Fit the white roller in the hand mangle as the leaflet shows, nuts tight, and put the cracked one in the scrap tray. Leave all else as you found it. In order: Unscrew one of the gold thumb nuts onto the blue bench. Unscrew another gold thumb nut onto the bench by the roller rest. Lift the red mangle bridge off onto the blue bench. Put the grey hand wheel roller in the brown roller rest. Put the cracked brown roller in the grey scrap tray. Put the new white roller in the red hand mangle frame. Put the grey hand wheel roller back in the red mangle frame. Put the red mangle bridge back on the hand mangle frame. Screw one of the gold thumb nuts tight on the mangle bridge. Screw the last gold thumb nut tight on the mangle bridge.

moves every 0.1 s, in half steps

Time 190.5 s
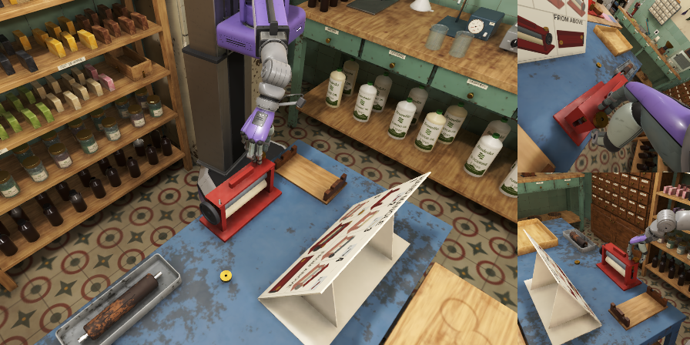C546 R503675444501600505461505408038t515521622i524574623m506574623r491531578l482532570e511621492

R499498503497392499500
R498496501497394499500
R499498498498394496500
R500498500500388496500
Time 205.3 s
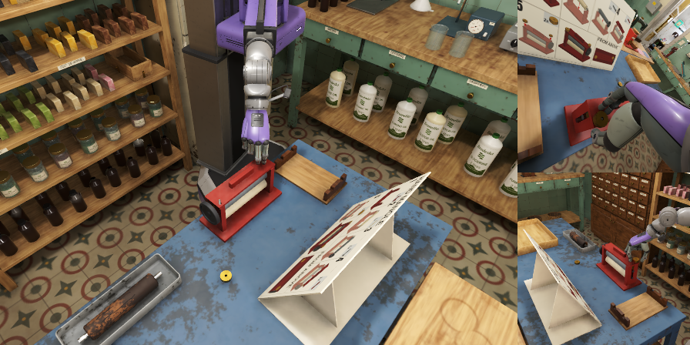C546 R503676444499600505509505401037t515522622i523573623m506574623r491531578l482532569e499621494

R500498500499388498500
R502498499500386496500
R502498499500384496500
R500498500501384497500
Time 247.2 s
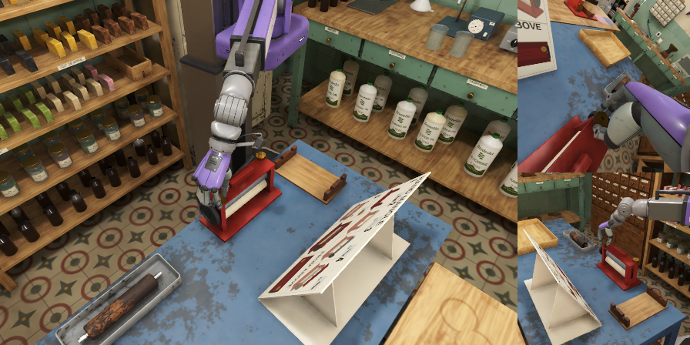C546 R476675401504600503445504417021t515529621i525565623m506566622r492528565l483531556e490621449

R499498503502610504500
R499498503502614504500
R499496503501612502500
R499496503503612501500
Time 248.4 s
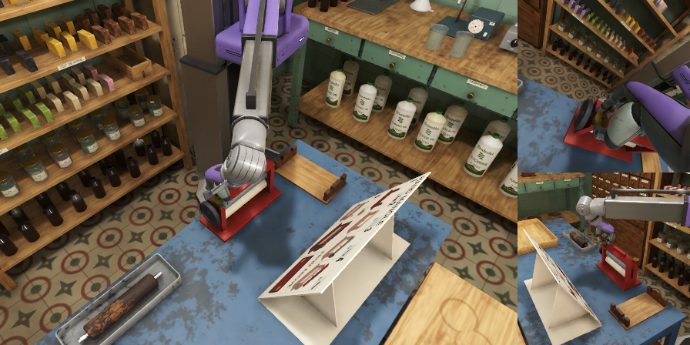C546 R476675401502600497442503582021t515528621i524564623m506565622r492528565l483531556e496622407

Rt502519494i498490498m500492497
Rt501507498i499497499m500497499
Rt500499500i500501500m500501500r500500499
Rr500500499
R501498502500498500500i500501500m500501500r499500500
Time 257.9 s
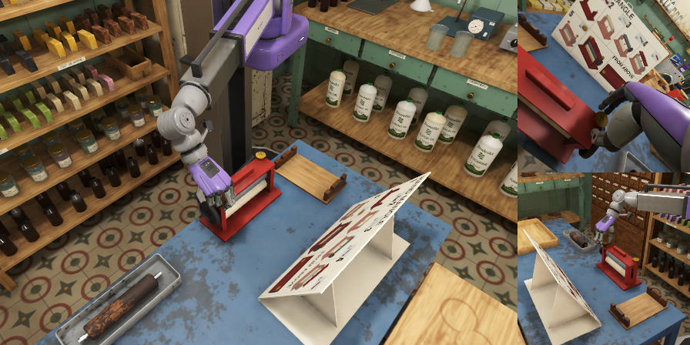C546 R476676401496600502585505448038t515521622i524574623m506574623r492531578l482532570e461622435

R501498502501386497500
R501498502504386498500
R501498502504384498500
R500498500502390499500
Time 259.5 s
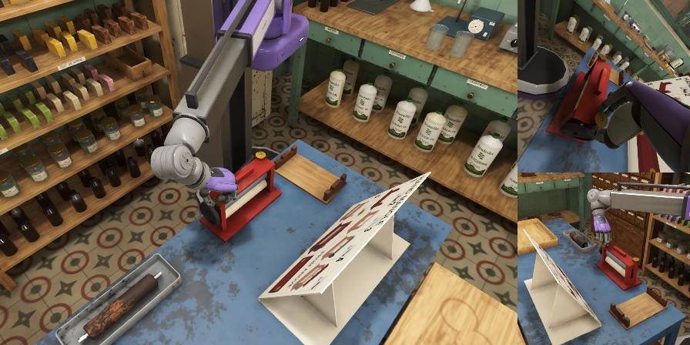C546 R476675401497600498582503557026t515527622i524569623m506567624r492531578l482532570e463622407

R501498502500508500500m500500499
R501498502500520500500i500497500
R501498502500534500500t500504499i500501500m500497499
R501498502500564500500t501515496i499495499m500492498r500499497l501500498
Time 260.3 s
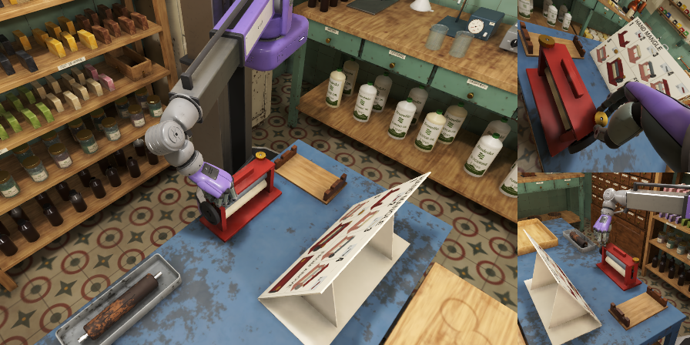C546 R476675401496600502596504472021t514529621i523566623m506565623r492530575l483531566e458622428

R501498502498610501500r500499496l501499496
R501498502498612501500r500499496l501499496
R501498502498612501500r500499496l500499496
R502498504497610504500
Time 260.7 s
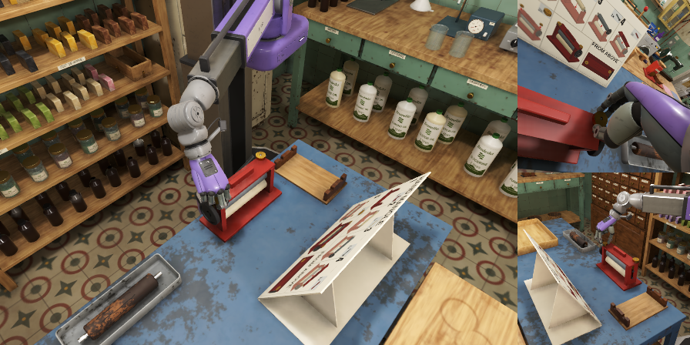C546 R475675401499600505544505410021t515529622i524566623m506565623r492529570l484530561e468622446

R504498503497610504500t503525489r500499496l500500498
R504498503499612503500r500499496l500501498
R503498501499610503500
R503498501499612503500
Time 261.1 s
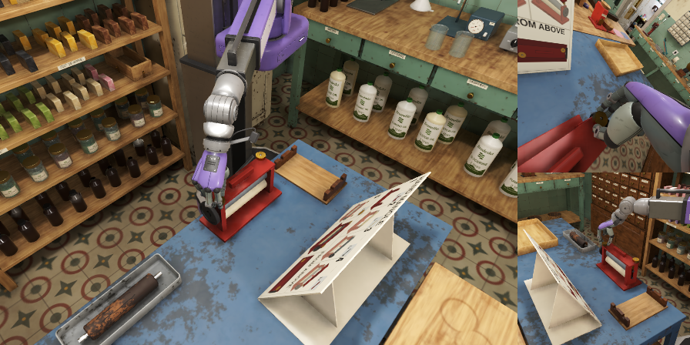C546 R476675401503600504455505411021t515530621i524566623m505565623r492528566l483531557e489621449

R503498501499610503500t503525490i498487497r500500497
R502498499500610504500
R500498500502612504500
R500498500501612502500
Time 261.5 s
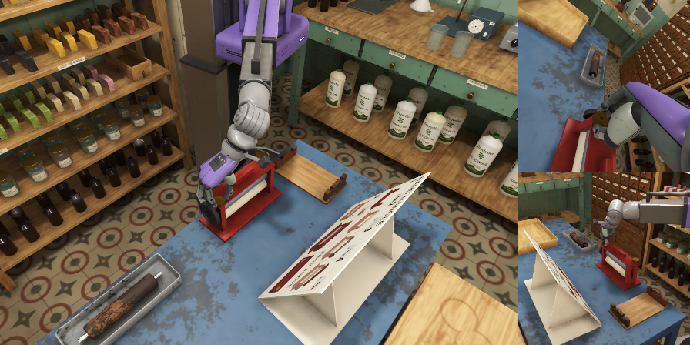C546 R476675401504600501408504462021t515529622i524566623m505565623r492528565l483531557e499622440

R500498500503612501500
R501498502503612501500
R501498502503612501500
R501498502503612501500
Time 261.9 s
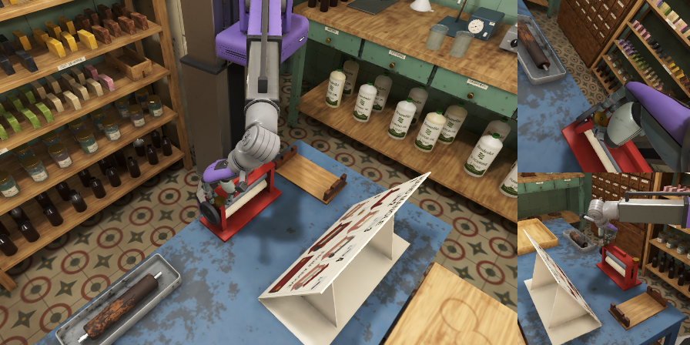C546 R476676401503600497414504551021t515529622i524566623m505565623r492528565l483531557e500622414

R500498500504606500500
R500496500504570500500
hold
hold
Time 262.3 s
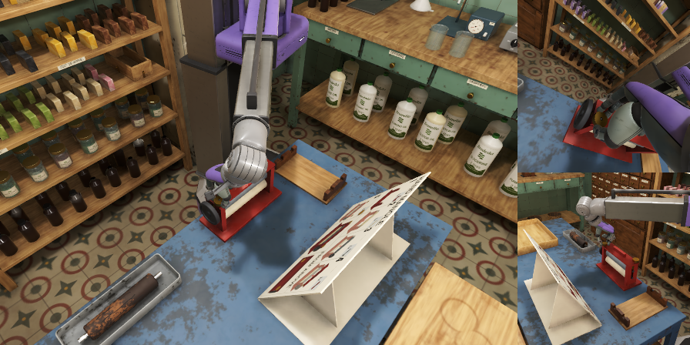C546 R476675401501600497442503581021t514529622i524566623m505565623r492528565l483531557e496622407

hold
Rt502515495i499493498m500492497
Rt500501500i500499500m500499500r500500499
Rt500499500i500501500m500501500r500500501
R499498503r499500500
R499498503500494500500t500500499i500501500m500501500r500500499
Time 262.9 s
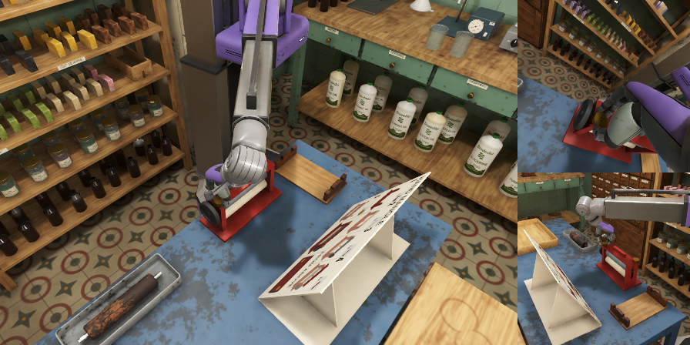C546 R476675401502600498441503581025t514526622i524567623m505566623r492528566l483531557e496622407

R501498502500482500500t500500499i500501500r500500499
R501498502499444498500t501497500i500505500m500505500
R501500502499406498500t501493500i500507500m500508499r500500503l500500506
R501498502498388501500t501494500i500505500m501507499r499502507l499500505
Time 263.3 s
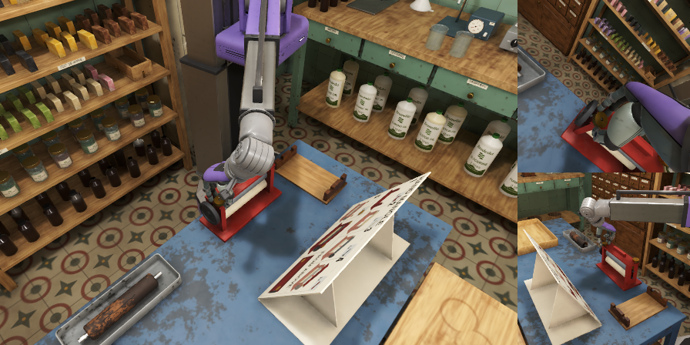C546 R476676401504600499415504552032t514524622i524571623m505571623r492528566l483531558e500622415

R501498502498384501500t500497500m501503500r499502507l499501509
R502498504498382501500r499501505l499501506
R502498504498384501500t500501500r500501503
R501498502498384501500r500501503l500501502
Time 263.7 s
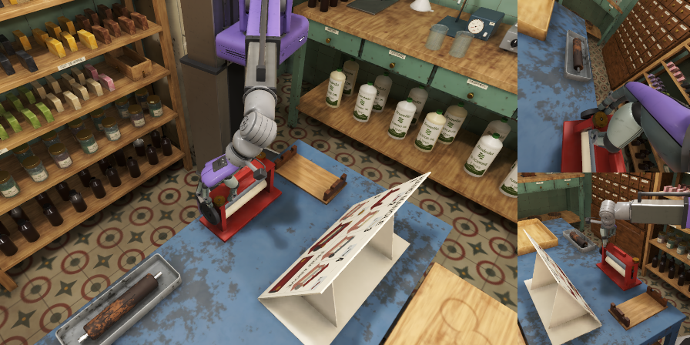C546 R476675401504600503405504470038t515521622i524573623m506574623r491530574l482532566e501622436

R501498502497382499500r500501503l500501502
R501498502497386499500r500501503l500501502
R499498503497386499500l500500504
R499498503497388499500
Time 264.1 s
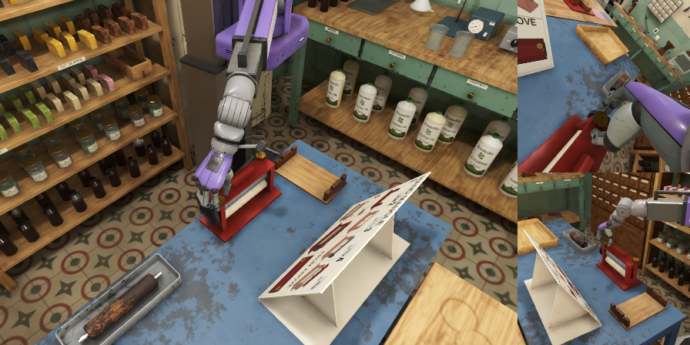C546 R476676401500600505469505405038t515521622i524573623m506574623r492531578l482532569e483621451

R498498501496390497500
R500498500498388496500
R500498500498384496500
R500496500498382496500
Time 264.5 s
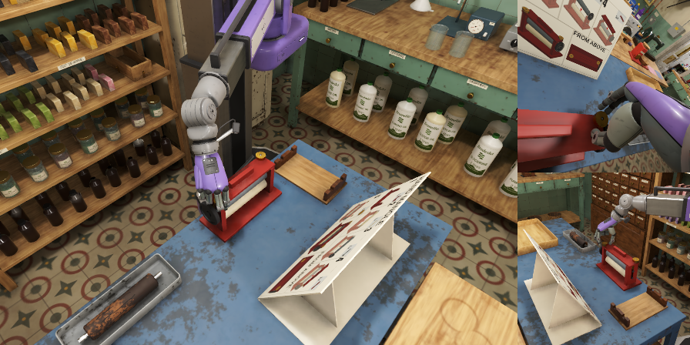C546 R476676401497600504540505408038t515521622i524573623m506574623r492531578l481532570e470622447

R500496500500382496500
R500498500501382497500
R500498500501382497500
R501498502503382496500
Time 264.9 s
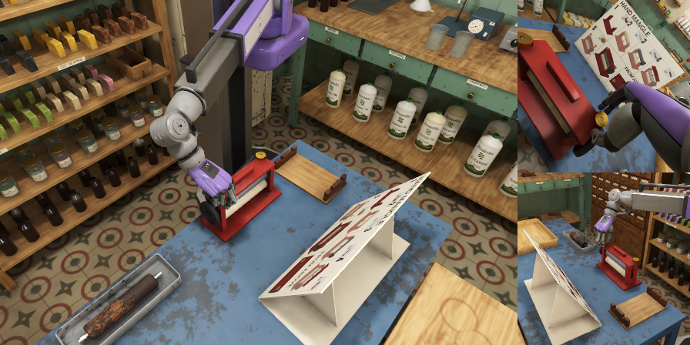C546 R475675401495600500596505471038t515521622i524573623m506574623r492531578l481532570e459622429

R501498502504384498500
R500498500502382499500
R503498501502386499500
R503498501504420500500
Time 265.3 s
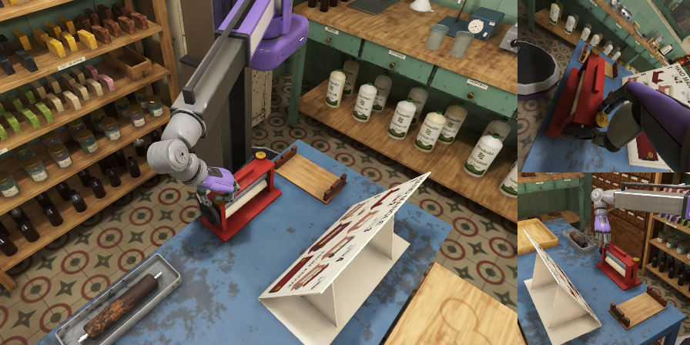C546 R475676401497600497585504553038t515521622i524573623m506574623r492531578l481532570e462622409

R503496501504466500500
hold
hold
Ri500499500m500498500
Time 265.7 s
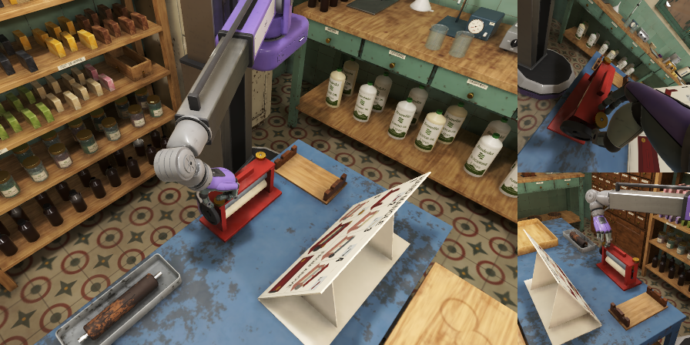C546 R476675401497600498576503565037t515521622i524573623m506574623r492531578l481532570e465622405

R502500499t500504500i500496500m500495500
Rt500505500i500495500m500494500
R501498502500502500500i500495500m500494500
R501498502t500504500i500495500m500494500
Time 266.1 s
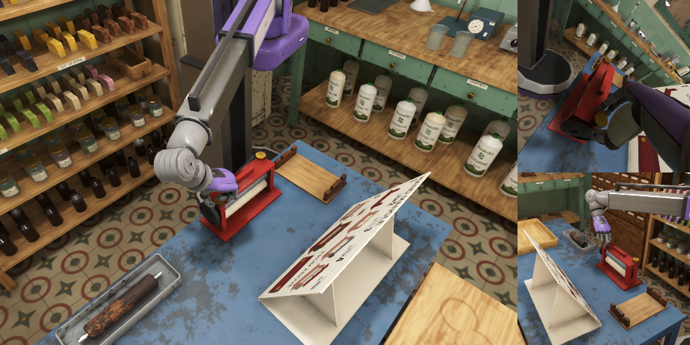C546 R476676401497600498576503564027t515526622i524568623m506568623r492531578l481532570e465622405

R501498502498502501500t500504500i500495500m500494500
R501498502498504501500i500495500m500500499
R501498502500510500500t500502500i499498500m500497499
R500498500500520500500t501507498i499497499m500494498r500500498l501500499
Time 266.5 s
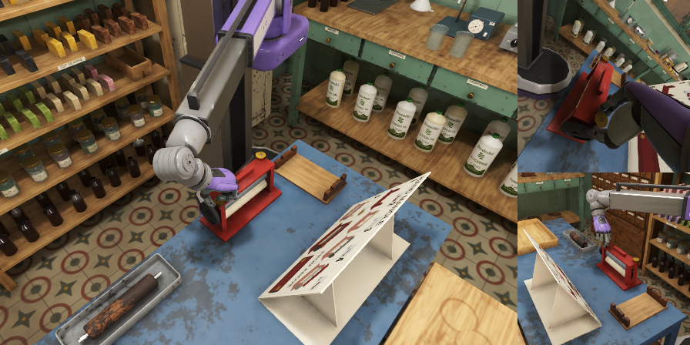C546 R476676401497600498580503560025t515527622i524566623m506567623r492531578l481532570e464622406

R501500502500536500500t501509497i499496499m500492498r500499496l502499496
R501500502500566500500i499495499m500494498
R501498502500596500500r500499496l502499496
R501498502498610501500t502510498i499495499m499494498r500499496l502500496
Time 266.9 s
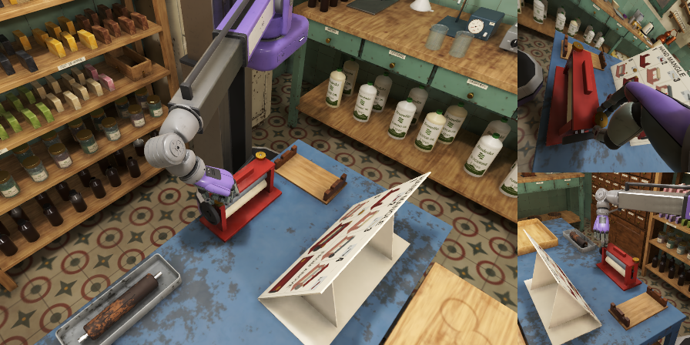C546 R476676401496600501600504509023t514527622i524565623m507566623r492530574l483531566e459622415

R501498502498612501500t502511497i499494499m499493498r500499496l501499496
R501498502497610499500t502512496i499494498m499492497r500499496l501499496
R501498502497610499500t502513496r500499496l501499496
R499498503498610501500r500499496
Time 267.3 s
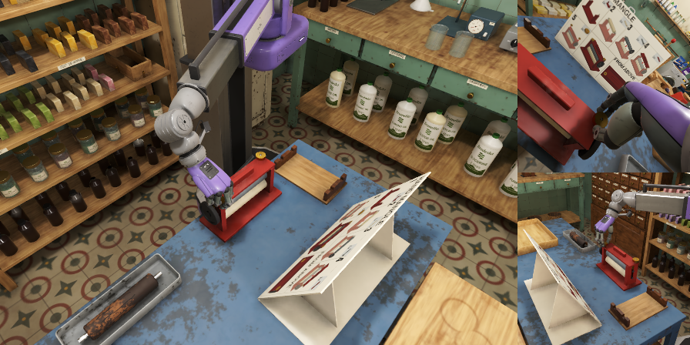C546 R476676401498600504575504434022t515528622i524565623m506565623r492529570l484530560e461622436

R501498502499612503500m500493498r500499496
R501498502499612503500r500499496l500501499
R501498502496610502500
R501498502497612504500
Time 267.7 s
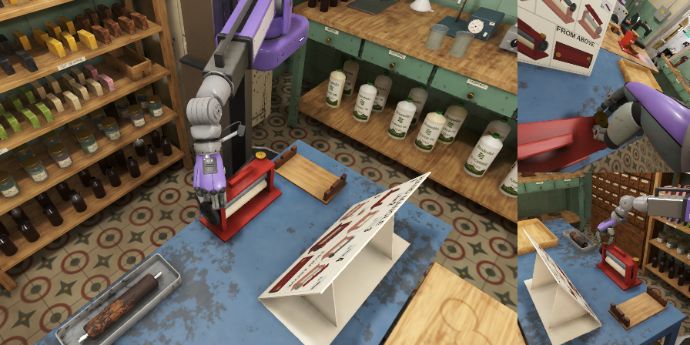C546 R476676401501600505502505400022t515528621i524566623m506565623r492528567l483530558e475622450

R501498502499612503500i499493499m500493497r500500497l500501499
R501498502499610503500
R501498502499612503500
R501498502500612504500
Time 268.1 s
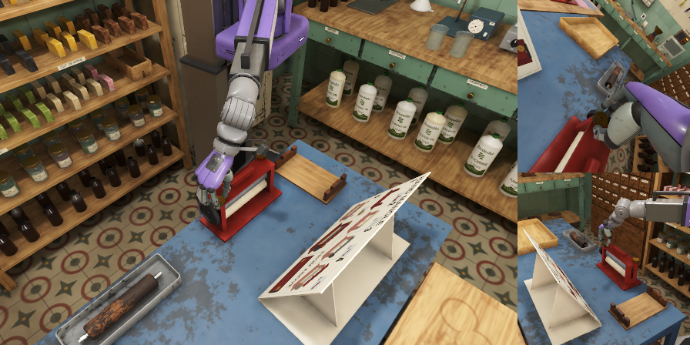C546 R476676401504600503429505430022t514528621i524565623m506566623r492528565l483531557e492622448

R501498502502612504500
R501498502502614504500
R501498502502612504500t505511497r499501498
R501498502503614501500
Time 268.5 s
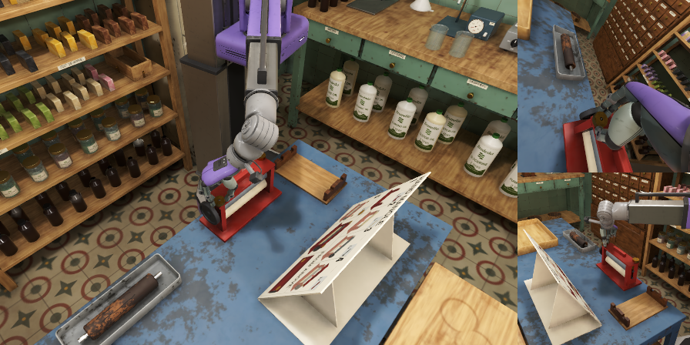C546 R476676401504600499400504505021t510529621i525565623m506565623r492528564l483531557e502622432

R502496499503604501500t509512497
R502496499504566503500
hold
hold
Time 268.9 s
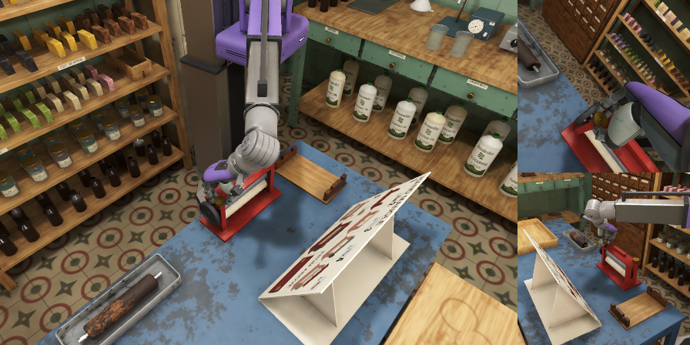C546 R476676401503600498410503543022t512528621i525565623m506565623r492529564l483531557e502622418

Rt509513496i498493498
Rt509515495i498491498m500492497
R500498500500502500500t510522492i497488497m500489496
Ri497487497
R500498500500506500500t510524491i497486497m499487496
R500498500500510500500
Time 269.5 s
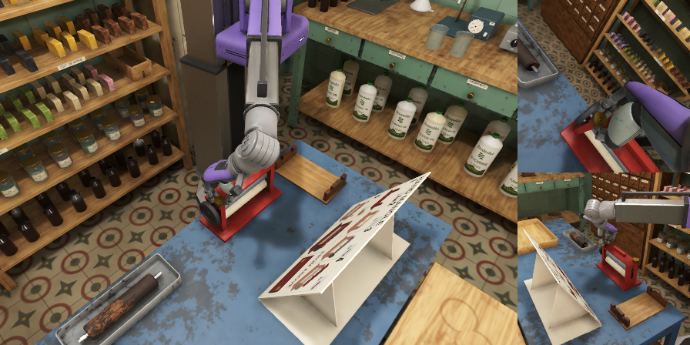C546 R476676401502600498410503544021t512528621i524565623m506564623r492529564l483531557e502622418

R502498499502522499500
R502500499502534499500t511525490i498486496m500489495
R499500498500548500500
R499498498500554500500
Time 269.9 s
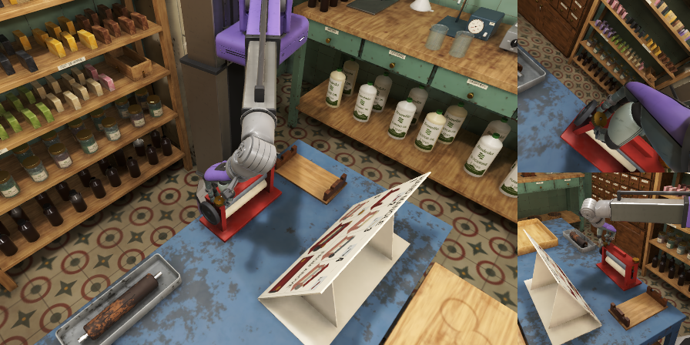C546 R476676401502600498423503563021t512528622i524565623m506564623r492529564l483531557e500622412

R500498500500540500500
hold
hold
hold
Rt504513497i499494499m500493498r500500499
